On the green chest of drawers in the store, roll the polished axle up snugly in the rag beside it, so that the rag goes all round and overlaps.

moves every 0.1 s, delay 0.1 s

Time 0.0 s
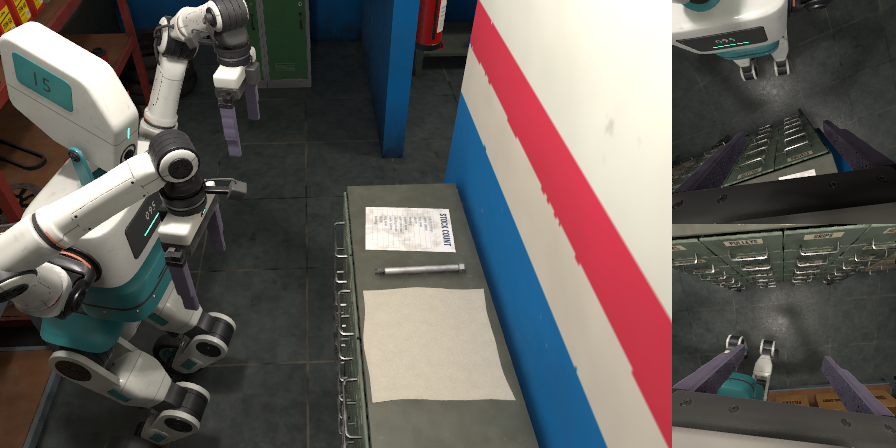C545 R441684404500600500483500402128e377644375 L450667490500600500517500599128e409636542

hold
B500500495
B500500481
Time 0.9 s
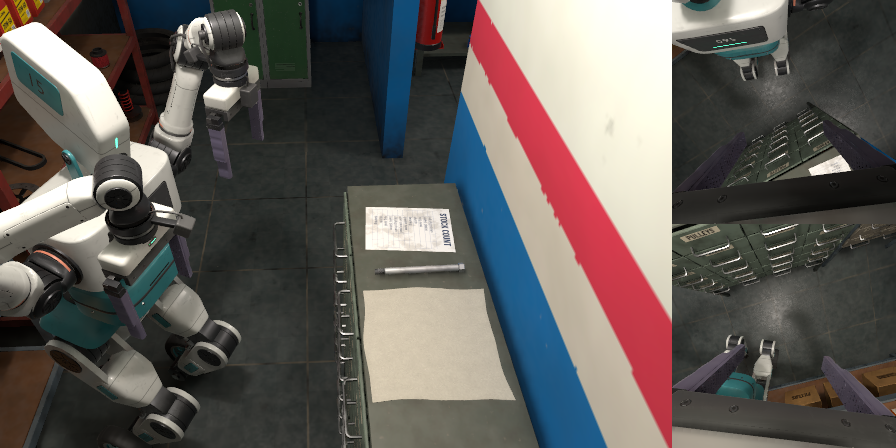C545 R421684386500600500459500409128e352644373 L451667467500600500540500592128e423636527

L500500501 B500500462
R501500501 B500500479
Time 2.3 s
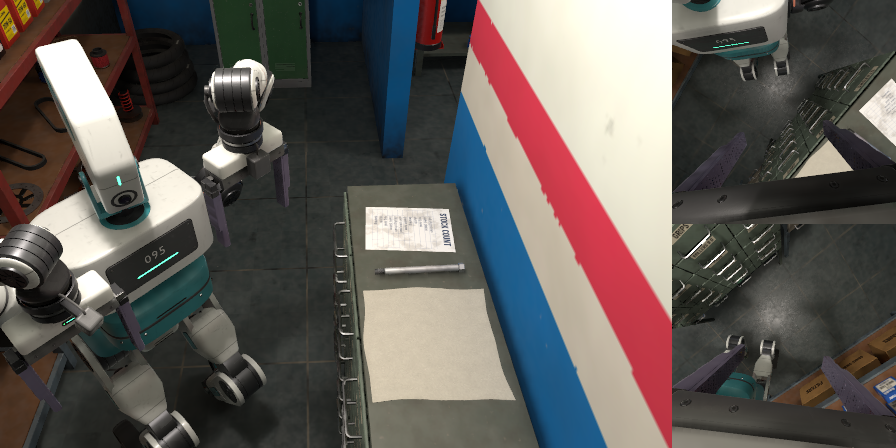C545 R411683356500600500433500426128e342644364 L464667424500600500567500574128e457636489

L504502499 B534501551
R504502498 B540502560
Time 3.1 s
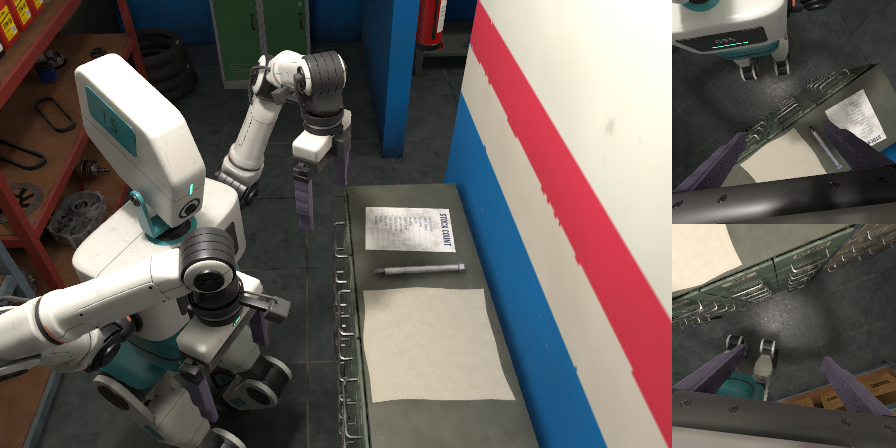C545 R463684354499600500457500410128e394644343 L495667435500600500543500590128e468636496

R497499500 L497499500
hold
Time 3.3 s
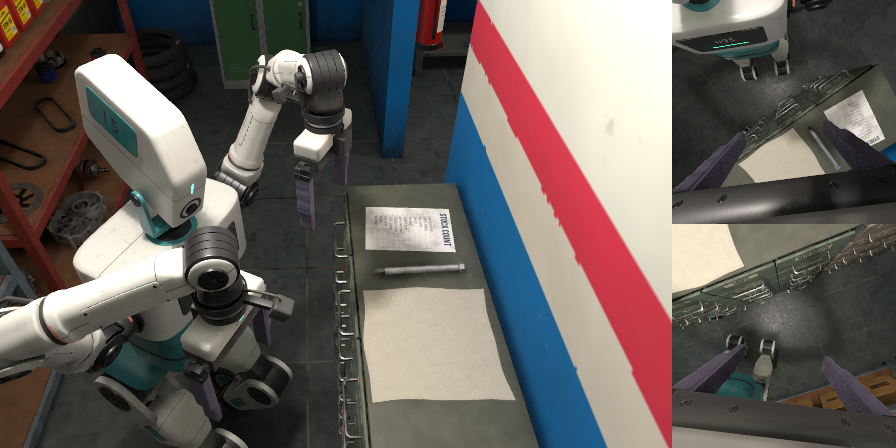C545 R462683355500600500457500410128e393644343 L493667435500600500543500590128e468636496

L501500499
hold
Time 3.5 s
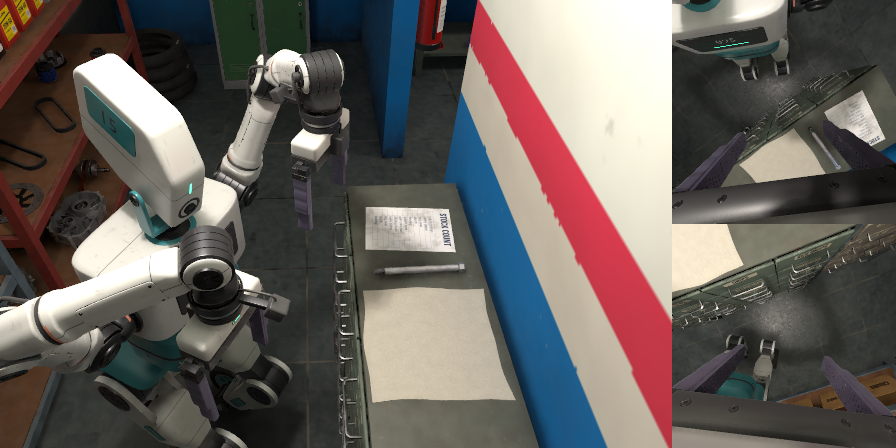C545 R461683355500600500457500410128e393644343 L493667435500600500543500590128e468636496

L500500500
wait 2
R503501500500502500460 L503502500499495500460e505502503
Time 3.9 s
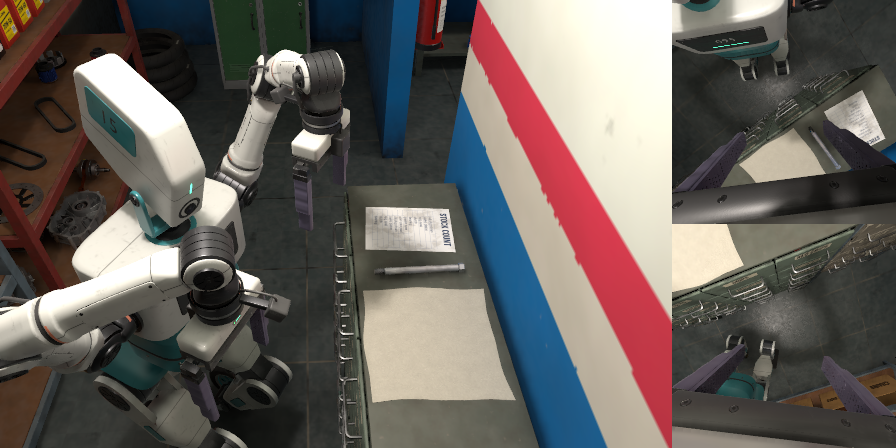C545 R462683355500600500457500410128e393644343 L494667435500600500543500590128e468636495

R506502501501503500460e507503497 L506504501498488500460
R512504502502506500460e513506494 L511507501496480501460e511505512
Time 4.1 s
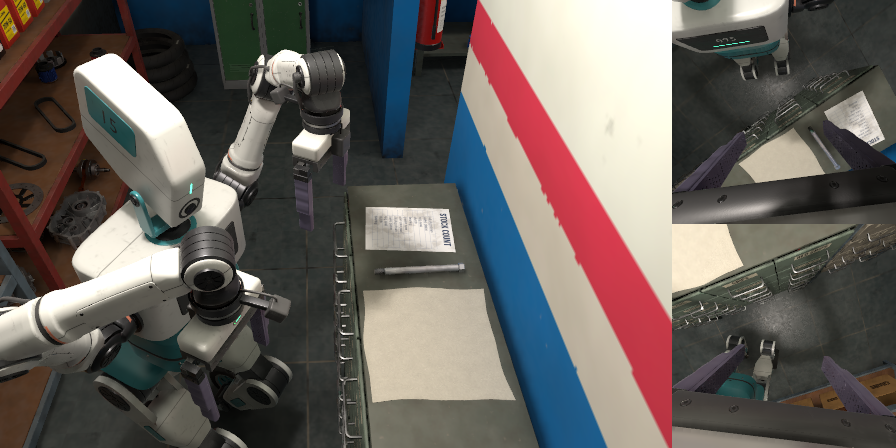C545 R462684354500600500455500411128e394644343 L494668435500600499538501592127e469636497

R516505501502509501500e518507494 L515510501494472502460e515508518
R520507502502511501460e521507496 L519513502492464502460e516510522
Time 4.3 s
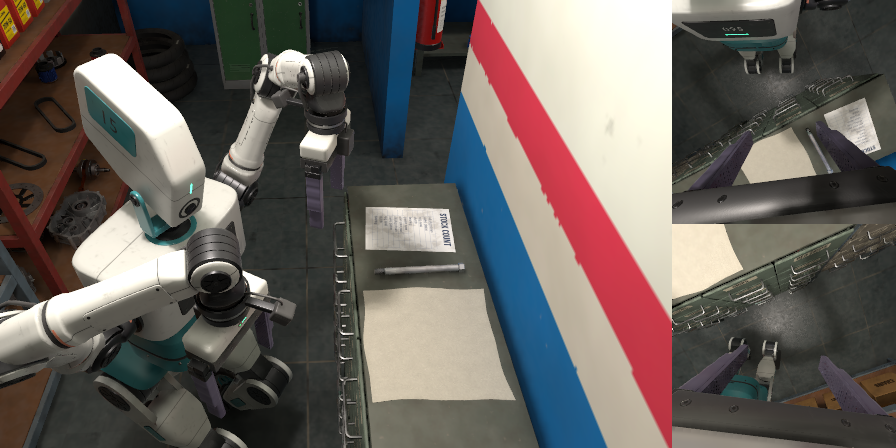C545 R465685355500600502450502413097e398646341 L497669435500600495522505598088e472638500

R522508503503512501460e520505500 L522515502491458501460e514511525
R523507503504512500460e519502504 L523515502491456502466e514512525
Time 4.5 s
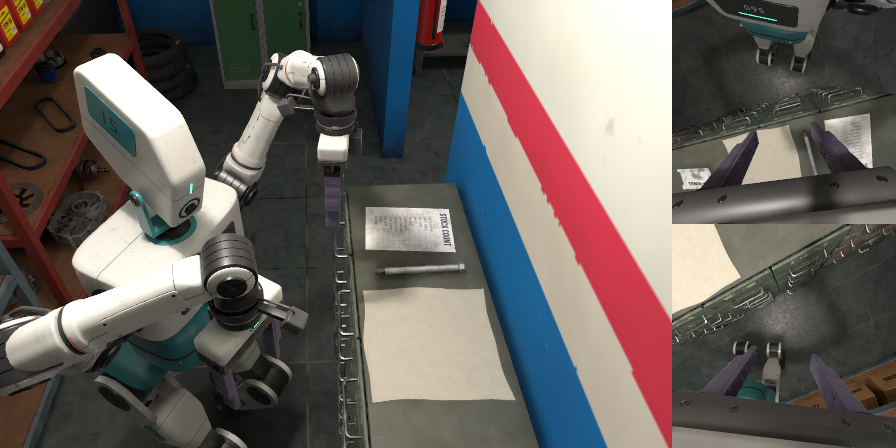C545 R470686355499600504443502418088e403647341 L501672435501599489493511599065e476640506

R524507502504513500460 L524515502491456502500e514513523
R524508502503513500461 L524515503491456502500e512513522
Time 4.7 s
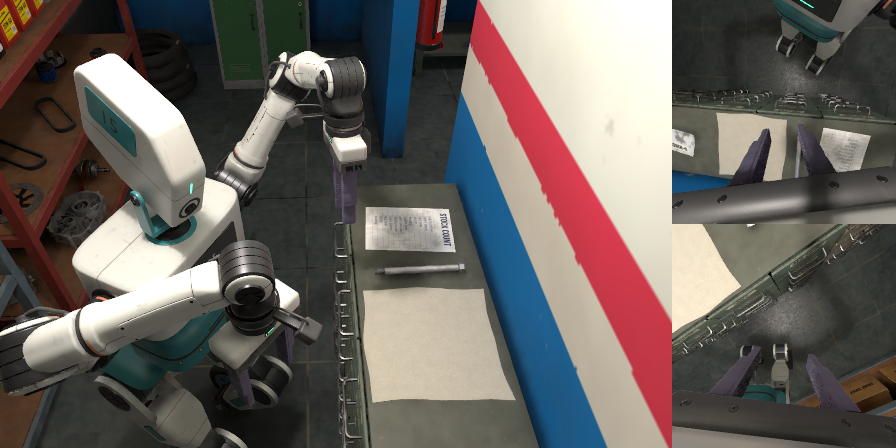C545 R475688356499600507436505424055e407647342 L506676436504599483461517590042e479643510

R524508503503513500500 L524514503491456502500e510513520
R524508503503513500500 L525514503491456502500e510513518
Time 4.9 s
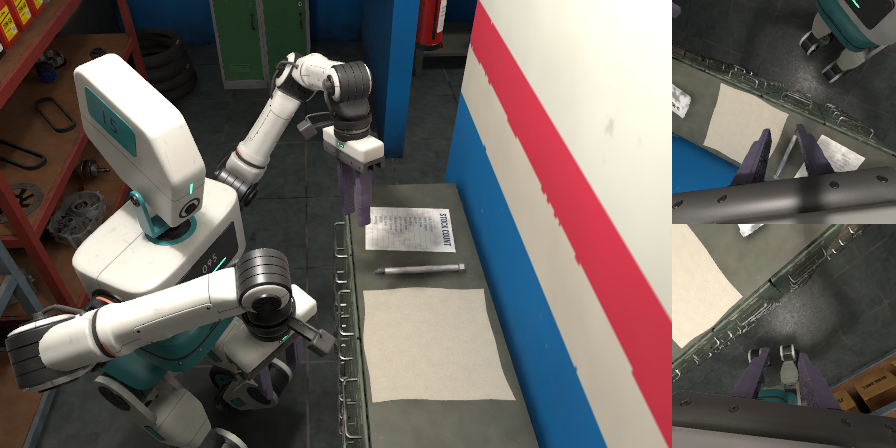C545 R480689356500600509428506431048e411648344 L512679436509597479433522571042e481646515

R524508502503512500500 L525515504491456501500e510513516
R524509502503512500500 L525517504491455501500e510513514
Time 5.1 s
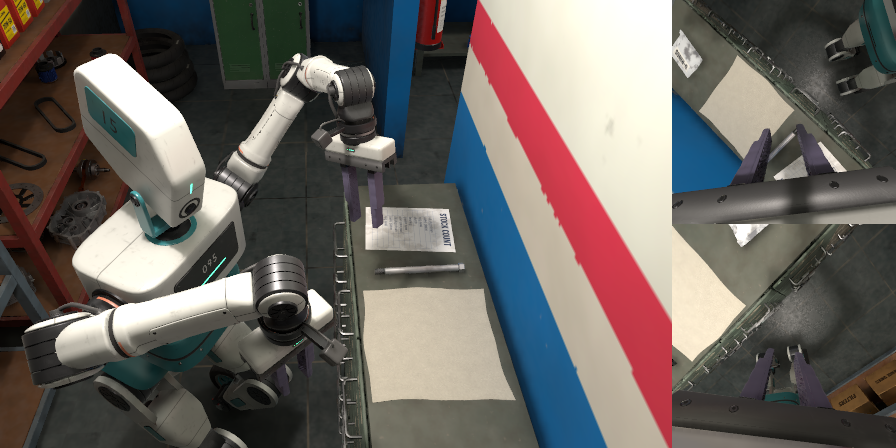C545 R485691357500599511422507438026e415649345 L517682437515596476414524544042e483649518

R523510502503512501500 L525518505491455502500e508511510
R522511502503512501500 L525519505491456502500e507510507
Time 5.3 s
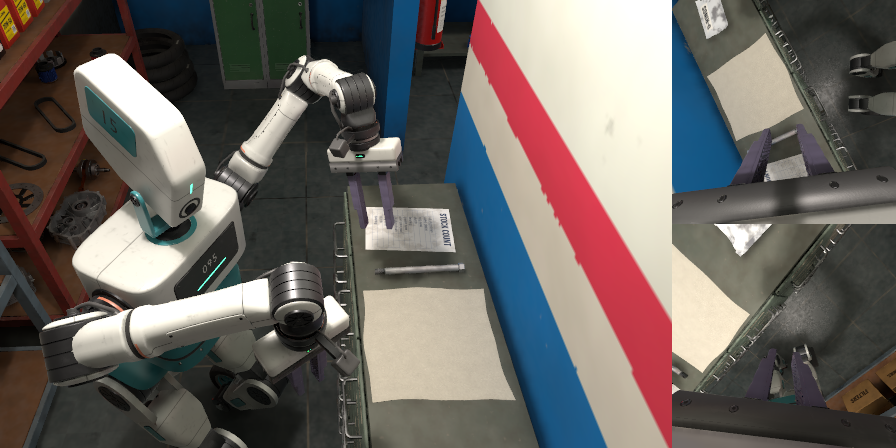C545 R491693357501599514416508446026e420650346 L523686438522594476404526511042e485651520

R522512502503512500500 L524521505491456502500
R522512502503512500500 L524521506491456502500e505505502
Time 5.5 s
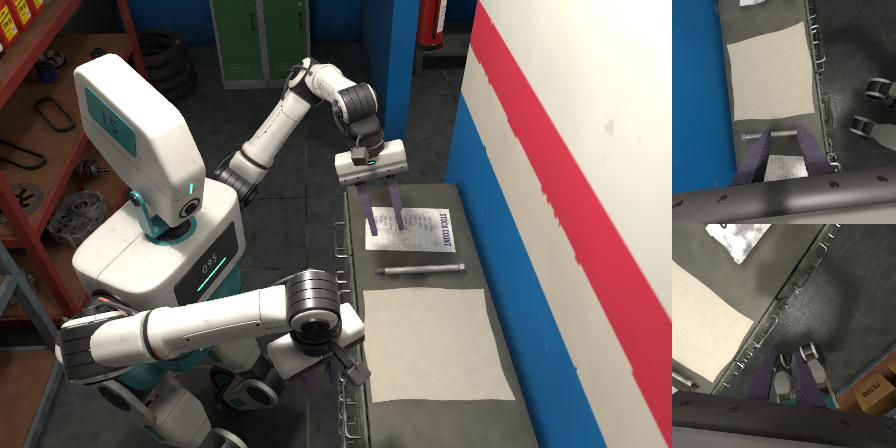C545 R495696358501599516412509454026e423652347 L528691439528593478405524478042e486653521

R522512502503512500500 L524521507491456501500e506504498
R523512502503512500500 L524522507491456501500
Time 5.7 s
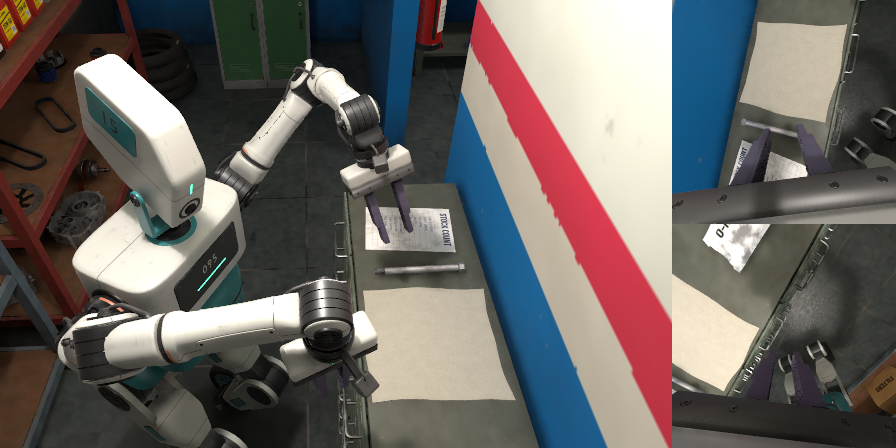C545 R500698358503598518408509463026e427654348 L533695440534592482418520447042e488654521

R522512502503511500500 L523521506491456501500e508503491
R522512502503511500500e517514501 L522521506491456502500
